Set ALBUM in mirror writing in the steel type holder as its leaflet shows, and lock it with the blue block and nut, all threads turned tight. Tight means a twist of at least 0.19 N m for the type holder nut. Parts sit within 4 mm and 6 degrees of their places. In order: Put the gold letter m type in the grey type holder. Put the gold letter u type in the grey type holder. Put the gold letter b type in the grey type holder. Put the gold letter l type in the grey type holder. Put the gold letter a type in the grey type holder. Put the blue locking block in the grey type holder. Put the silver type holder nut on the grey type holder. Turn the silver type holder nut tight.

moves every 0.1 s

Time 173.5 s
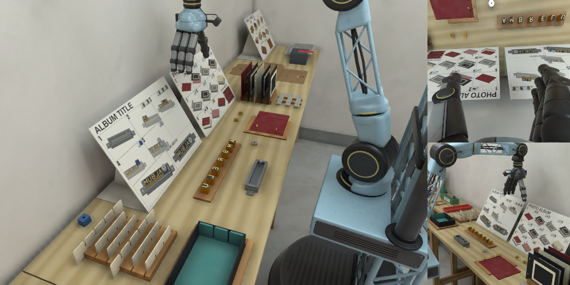C533 R485587520500600501457501410152t500408676i530590678m500590678r470590678e590524472

hold
B495500500
B482500500
B468500500
B462500500
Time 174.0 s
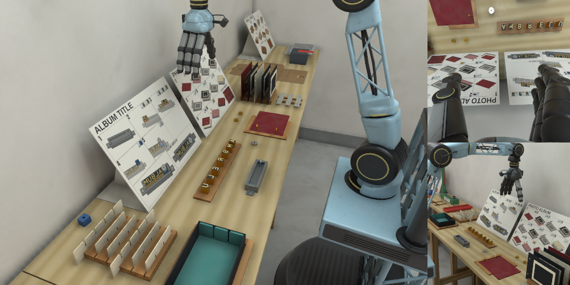C533 R493587516500600501457501410152t500408676i530590678m500590678r470590678e595524470

B469500499
B483500499
hold
hold
hold
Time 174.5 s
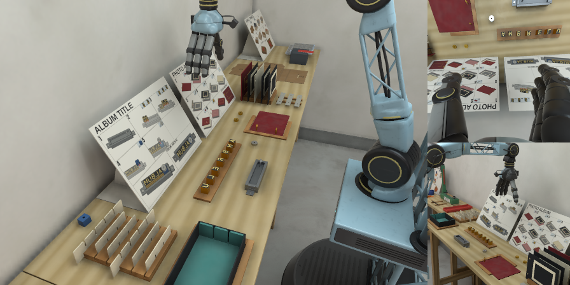C533 R498587514500600501456500410152t500408676i530590678m500590678r470590678e603524466

hold
Ri500502499r500502499
Ri500510495r500510495
Ri500520490r500520490
Ri500523487r500523487
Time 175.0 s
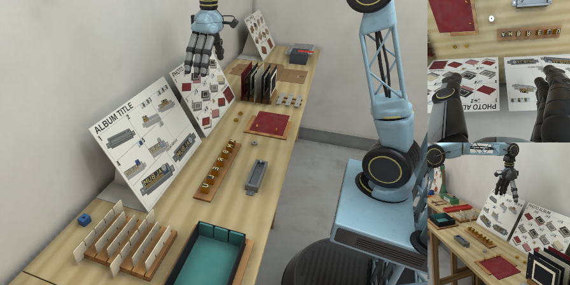C533 R498587514500600501456501410152t500408676i530604672m500590678r470604672e603524466

Ri500524484r500524484
hold
Ri500511492r500511492
hold
hold
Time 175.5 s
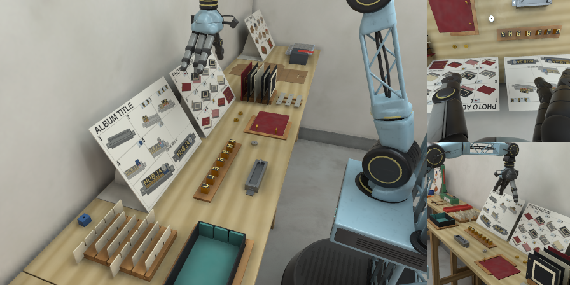C533 R498587514500600501456500410152t500407676i530625657m500590678r470625657e603524466

Rt500495496i500493506m500501499r500493506
Rt500499498i500486511m500487504r500486511
Rt500520507i500489508m500483505r500489508
Rt500525509i500487509m500483505r500487509
Rt500524508i500493505m500483504r500493505
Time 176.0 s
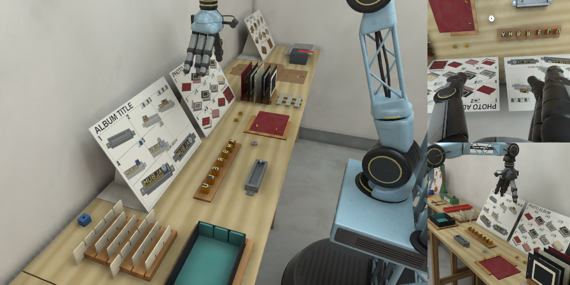C533 R498587514500600501456501410128t500422681i530604673m500574683r470604673e603524466

Rt500516504m500483503
Rt500510502i500499501m500483503r500499501
Rt500508501i500496502m500485501r500496502
Rt500506500i500496502m500489500r500496502
Rt500505500i500501499m500492499r500501499
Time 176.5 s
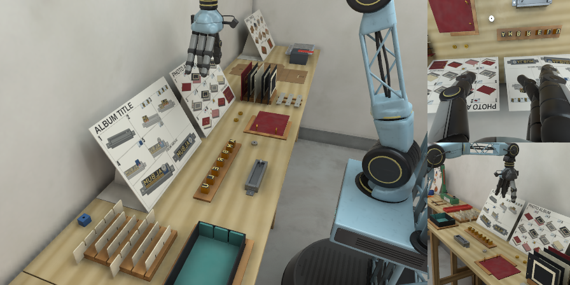C533 R498587514500600501456501410091t500437684i530596678m500552685r470596678e603524466

Rt500505500i500506497m500493499r500506497
Rt500507500i500507496m500494499r500507496
R501501500t500507499m500494498
R503504498500503500500t500506499m500494498
R505510494500508500500t500506499m500495498
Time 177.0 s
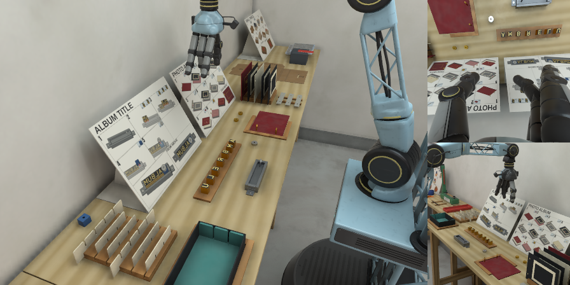C533 R499588513500600501454500411073t500445683i530598676m500542683r470598676e604524466

R510519488500516500500t500507499m500494498
R516528483500524500500t500508498m500494498
R520536479500532500500t500510498m500494498
R522541476500538500500t500510497m500495498
R523543476500541500500t500510496m500495497
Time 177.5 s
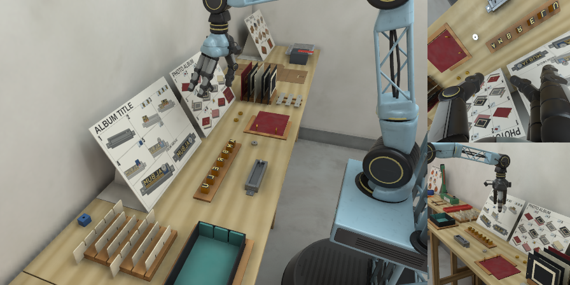C533 R508606504500600501415500447053t500457680i530598676m500534680r470598676e611520458

R522542477500542500500t500510496
R521542479499542500500t500508496
R519545480499541500500
R516546483499539500500
R513547486500534500500
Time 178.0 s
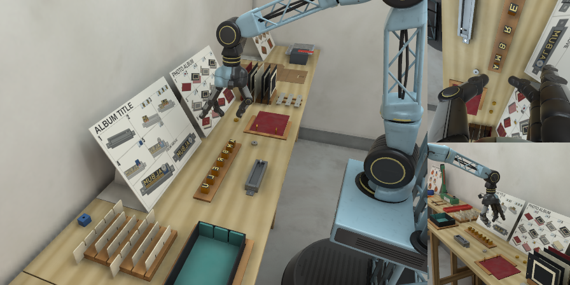C533 R517629494500600500402500517041t500467676i530598676m500531678r470598676e616518452

R509544491500524500500
R506539494500514500500
R503531497
R501523498
R501513500
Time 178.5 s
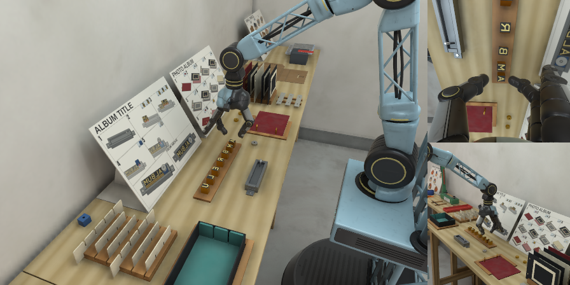C533 R520646491500600500406500535041t500467676i530598676m500531678r470598676e612519454

R500508500500500500500
R500503500
hold
hold
R498506499
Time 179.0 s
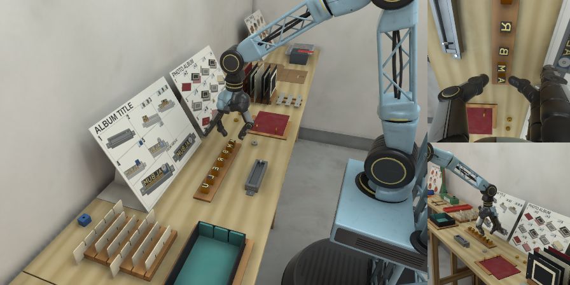C533 R520648491500600500406500535041t500467676i530598676m500531678r470598676e612520454

R495514497
R492522496
R492525496
R495523497
R498516499
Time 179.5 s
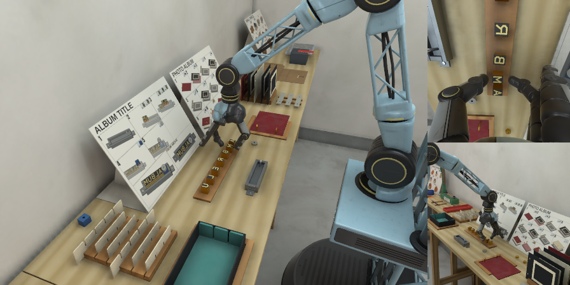C533 R516659490500600500406500535041t500467676i530598676m500531678r470598676e605522458

R501507500
hold
hold
hold
Rt500510500m500491500
Rm500492501
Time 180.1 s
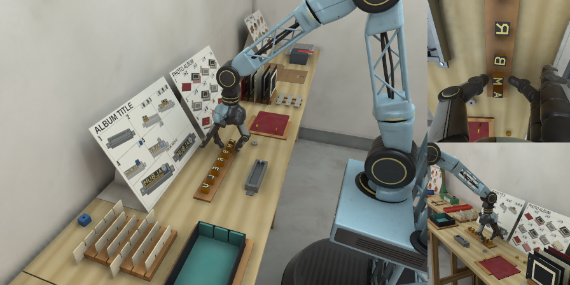C533 R517660490500600500406500535038t500468676i530598676m500530678r470598676e604522458

Rt500509500m500492501
Rm500491500
Rt500503500
Rt500503500m500494499
Rt500504500m500491498
Rt500505499m500488496
Rt500506498m500486495
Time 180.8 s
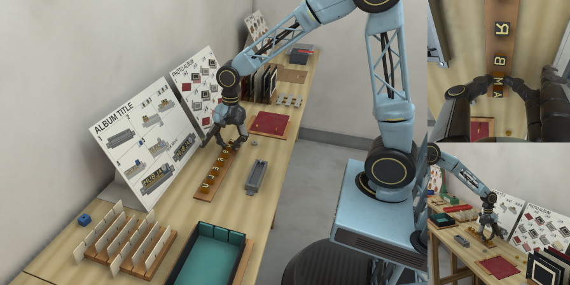C533 R517660490500600500406500535020t500476677i530598676m500519679r470598676e604522458

Rm500485494
Rt500507497m500485494
Rt500508496m500485494
R500499500
R500493500
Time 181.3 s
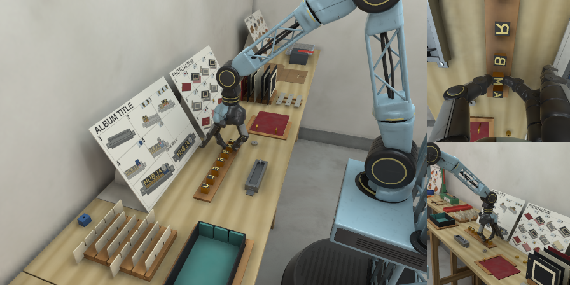C533 R517659490500600500406500535019t500476676i530598676m500518679r470598676e604522458

R500486499
R502478495
R504474488
R508478478
R512487468
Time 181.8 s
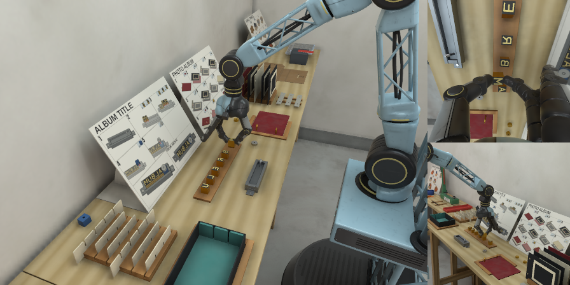C533 R518650485500600500406500535019t500476675i530598676m500518679r470598676e611520453

R515495457
R518498449
R519499445
R520499445
R519499447
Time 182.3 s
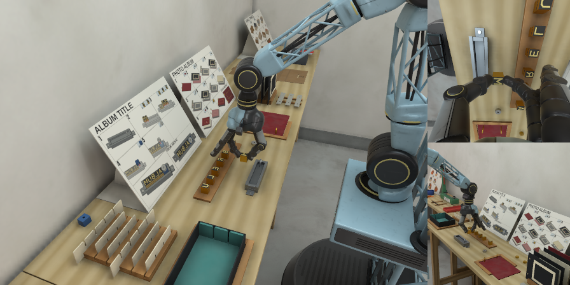C533 R529648457500600501406499535019t500476675i530598676m500518679r470598676e623517443

R518501451
R514506461
R510512472
R505513486
R502511495
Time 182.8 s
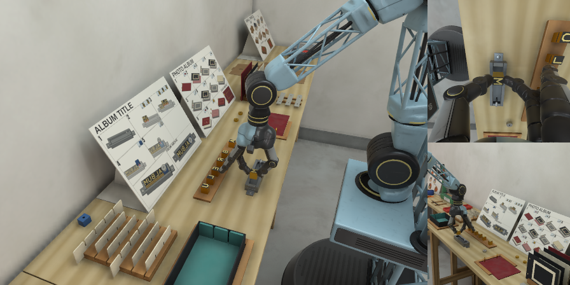C533 R534653442500600501406500535019t500476675i530598676m500518679r470598676e628516439

R500506499
R500503500
hold
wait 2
R500501500
R500503499
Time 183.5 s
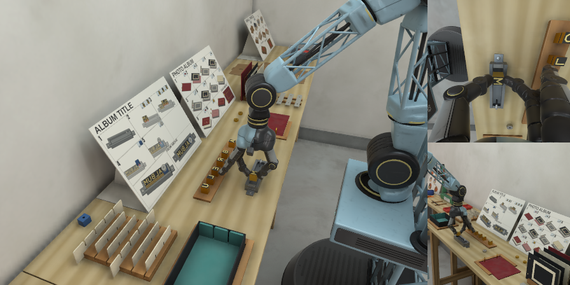C533 R534654441500600500406500535019t500476675i530598676m500518679r470598676e627516439

R499505498
R499505497
R499505498
R500504499
R500504499
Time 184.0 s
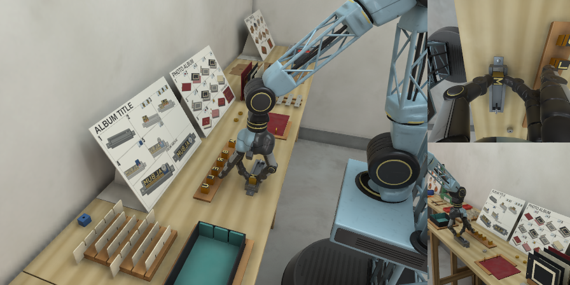C533 R534657440500600500406500535019t500476675i530598676m500518679r470598676e624516440

R500504499
R500504500
R500503500
R501503500t500502501m500498500
R500500500t500503501m500497500
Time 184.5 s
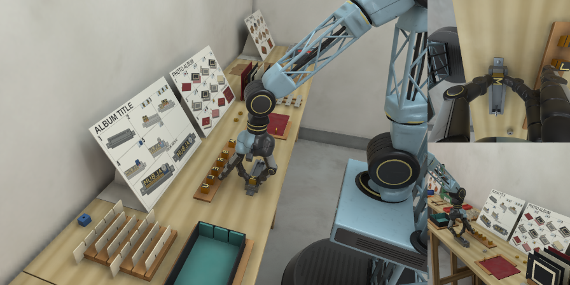C533 R534658440500600500406500535019t500476676i530598676m500518678r470598676e624516440

Rt500505501m500496500
Rt500507499m500494499
Rt500509498m500492498
Rt500510496m500490497
hold
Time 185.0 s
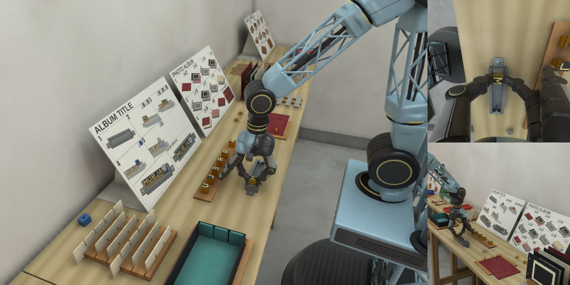C533 R534658440500600500406500535019t500476677i530598676m500519679r470598676e624517440

Rt500484500i500506496m500509500r500506496
Rt500485499m500507499
R500500501t500485499i500504498m500507498r500504498
Rt500490499i500505497m500509499r500505497
R500500500t500499500i500504498m500507500r500504498
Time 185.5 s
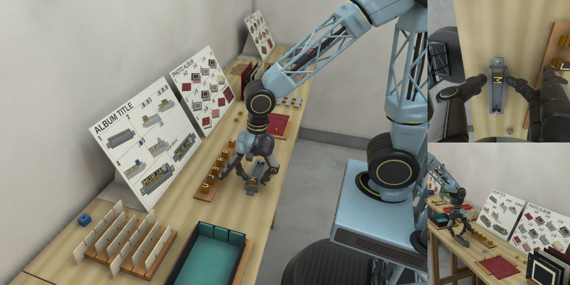C533 R534658440500600500406500535039t500463676i530599676m500525677r470599676e624517440

Rt500504500i500502499m500505501r500502499
Rt500506500
Rt500505500i500499500r500499500
hold
Ri500498501r500498501
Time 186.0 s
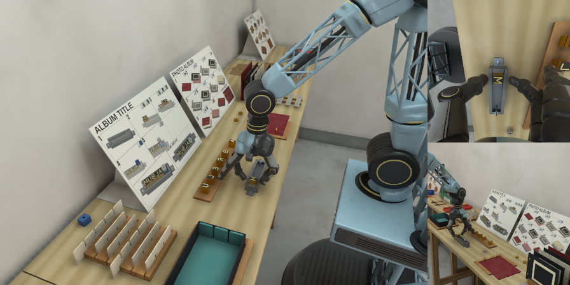C533 R534658440500600500406500535042t500466676i530600675m500531678r470600675e624517440

Ri500493503r500493503
Ri500492503r500492503
Ri500494502r500494502
R500498500i500494502r500494502
R500493500i500493502r500493502
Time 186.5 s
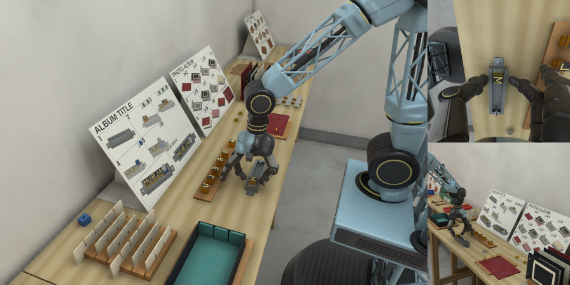C533 R534658440500600500406500535041t500467676i530591678m500531678r470591678e624517440

R499487500i500492502r500492502
R495481499i500493502r500493502
R488479498i500493501r500493501
R481483496i500493501r500493501
R474490495500499500500i500494501r500494501
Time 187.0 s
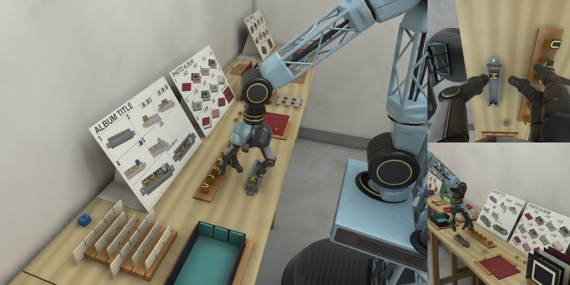C533 R529649439500600500406500535041t500467676i530579681m500531678r470579681e625516439

R464496493i500494501r500494501
R456499491i500494500r500494500
R451501489i500494500r500494500
R451501489i500495500r500495500
R456503491i500494500r500494500
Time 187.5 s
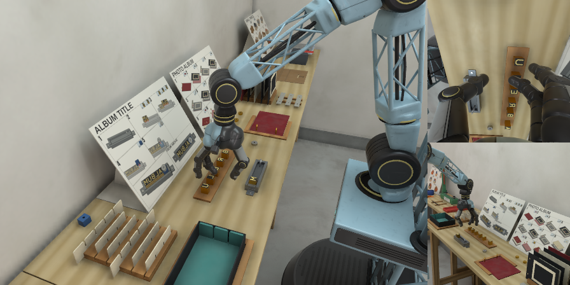C533 R507648434500600500406500534041t500467676i530571682m500531678r470571682e606520444

R465506493500499500500i500494500r500494500
R476509495i500494500r500494500
R486511496i500495499r500495499
R494509499i500495499r500495499
R499506500i500495499r500495499
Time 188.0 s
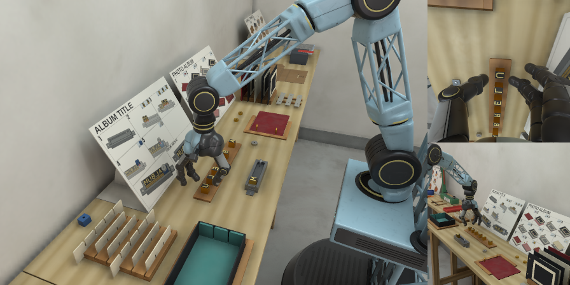C533 R496653432501600500406501533041t500467676i530562681m500531678r470562681e593525446

Ri500495499r500495499
Ri500495499r500495499
R500500500i500495499r500495499
Ri500495499r500495499
R500502500i500495498r500495498
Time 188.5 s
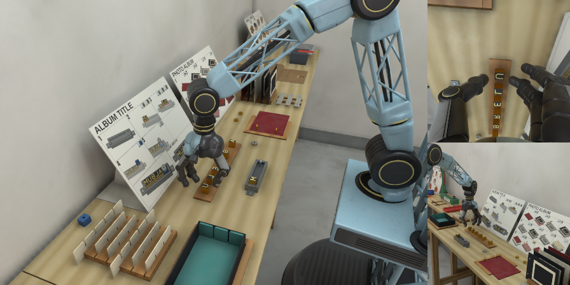C533 R496654432500600500406500533041t500467676i530554679m500531678r470554679e593525446

R499506501500501500500
R498511501i500498499r500498499
R498513501500501500500
R499511500
R500507500
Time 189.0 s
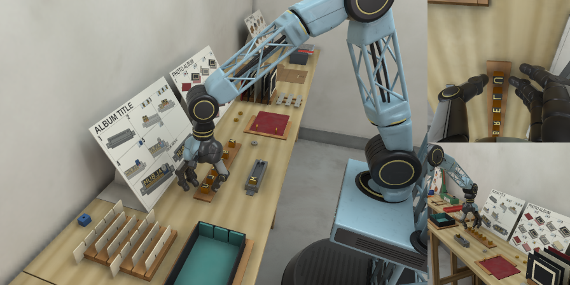C533 R495659432500600500406500534041t500467676i530551678m500531678r470551678e590526447

hold
hold
Rt500505500m500496500
Rt500511500m500492501
Rm500492501
Rm500491500
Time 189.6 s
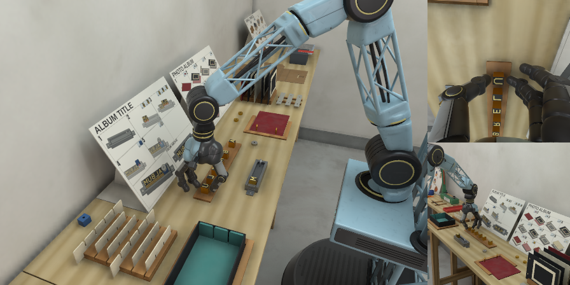C533 R495659432500600500406500534028t500474676i530551678m500525679r470551678e590526447

Rm500491499
hold
Rt500502499m500492499
Rt500503498m500489497
Rt500505498m500487497
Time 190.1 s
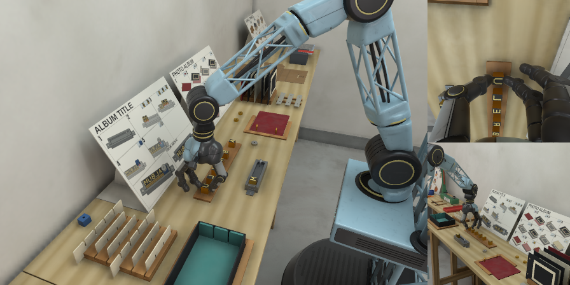C533 R495659432500600500406500534020t500475676i530551678m500519679r470551678e590526447

Rt500506497m500486495
Rt500508497m500486494
Rt500510497
R500498500
R500493500
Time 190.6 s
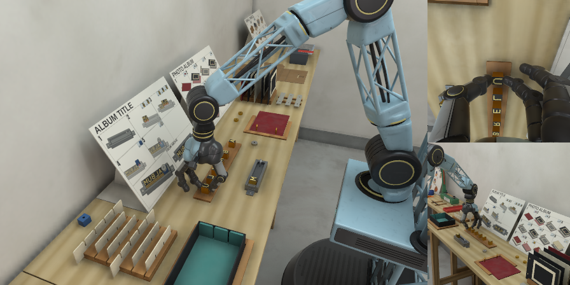C533 R495659432500600500406500534019t500476676i530551678m500518679r470551678e590526447

R501487501
R504479502
R509475503
R517478505
R526485509
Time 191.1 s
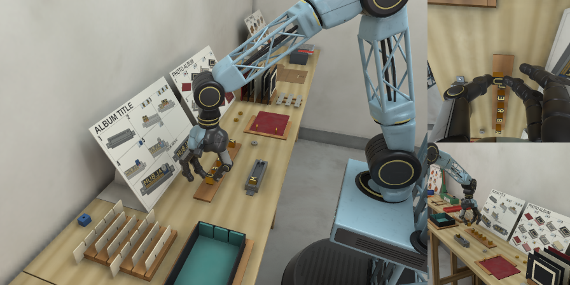C533 R500649434500600500406500534019t500476676i530551678m500518679r470551678e598523446

R536492513500500500500
R544497515
R550499517
R552499517
R548499516500499499500
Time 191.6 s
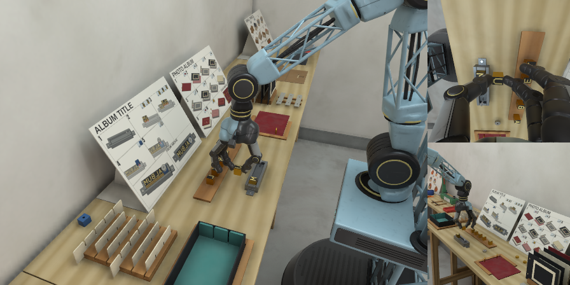C533 R524648442499600500406499534019t500476676i530551678m500518679r470551678e619517442

R541502513
R530509510
R521514507
R511514504
R504511502500500500500
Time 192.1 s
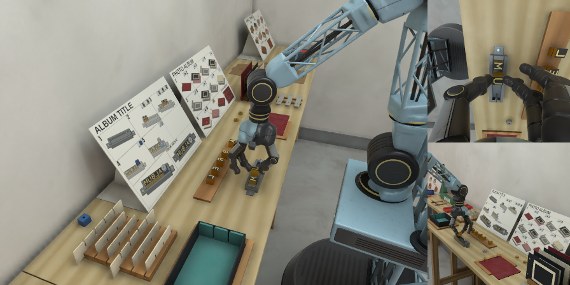C533 R536653446500600500406500533019t500476676i530551678m500518679r470551678e629516439

R500506500
R500503500
hold
hold
hold
R500500499
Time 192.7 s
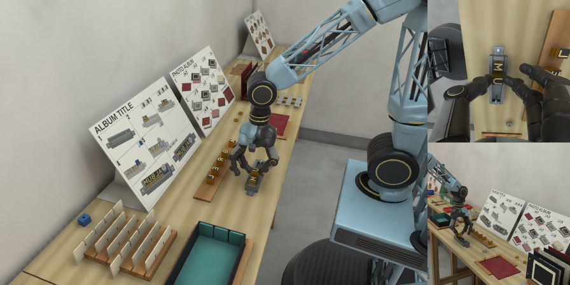C533 R536654446500600500406500533019t500476676i530551678m500518679r470551678e628516439

R500502498
R499503497
R499504498500501500500
R499504498
R500505499
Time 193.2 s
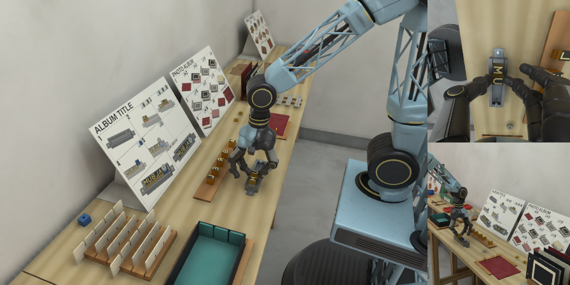C533 R535656445500600500406500534019t500476676i530551678m500518679r470551678e627516440

R500504499
R500504500
R500503500
R500503500
hold
